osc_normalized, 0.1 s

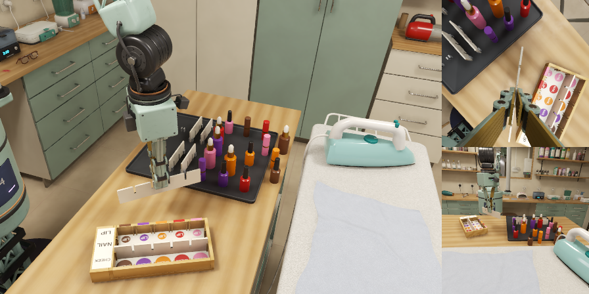R 622 58 123, 2 4 -100, 65 -76 -2, 2. Camera 956 -569 729, -22 78 -58, 95 30 4

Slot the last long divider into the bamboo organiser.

[0.062, -0.129, -0.010, 0.004, -0.002, -0.095, 1.00]
